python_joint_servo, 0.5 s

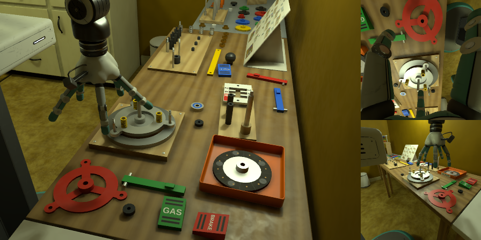R joints 3 13 134 1 33 -125, 430 -18 185, 0 1 -100, -51 86 1, 158, tips 0 -89 147, 112 -36 129, 53 72 147, -53 72 147, -111 -36 131. Torso joints 754. Camera 787 -616 613, -21 80 -56, 96 27 2
arm.servo_j([0.056, 0.230, 2.340, 0.012, 0.571, -2.175])
arm.gripper.move(0.158)
arm.move_thumb(0.000, -0.089, 0.147)
arm.move_index(0.112, -0.036, 0.129)
arm.move_middle(0.053, 0.072, 0.147)
arm.move_ring(-0.053, 0.072, 0.147)
arm.move_little(-0.111, -0.036, 0.131)
torso.move(0.754)

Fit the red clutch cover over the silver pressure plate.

arm.servo_j([0.320, 0.368, 2.330, -0.005, 0.440, -2.413])
arm.move_index(0.112, -0.036, 0.130)
arm.move_little(-0.114, -0.037, 0.128)
